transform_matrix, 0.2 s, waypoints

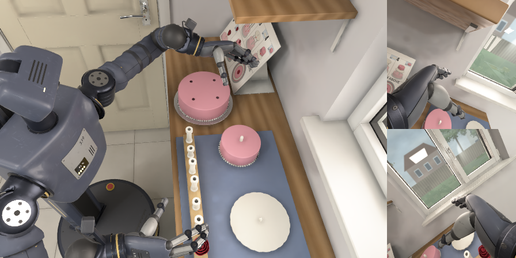R 492 -118 337, 37 91 -21, 92 -32 21, 96, tips 15 -12 123, 21 106 124, 4 106 125, -13 107 122, -28 104 102. L 518 329 380, 76 -47 -46, -58 -81 -12, 96, tips 15 12 123, 21 -106 124, 4 -106 125, -13 -107 122, -28 -104 102. Base. Camera 571 -316 980, -16 55 -82, 95 31 2
right matrix: -0.122 0.923 0.365 0.492 0.265 -0.324 0.908 -0.118 0.956 0.208 -0.205 0.337; gripper: 0.096; thumb: 0.015 -0.012 0.123; index: 0.021 0.106 0.124; middle: 0.004 0.106 0.125; ring: -0.013 0.107 0.122; little: -0.028 0.104 0.102
left matrix: 0.311 -0.576 0.756 0.518 -0.355 -0.808 -0.470 0.329 0.881 -0.123 -0.456 0.380; gripper: 0.096; thumb: 0.015 0.012 0.123; index: 0.021 -0.106 0.124; middle: 0.004 -0.106 0.125; ring: -0.013 -0.107 0.122; little: -0.028 -0.104 0.102
base: 0.000 0.000 0.000

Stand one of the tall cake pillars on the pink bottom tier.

right matrix: -0.122 0.923 0.366 0.492 0.265 -0.325 0.908 -0.119 0.956 0.208 -0.205 0.337
left matrix: 0.320 -0.727 0.608 0.494 -0.523 -0.670 -0.526 0.314 0.790 -0.150 -0.594 0.333
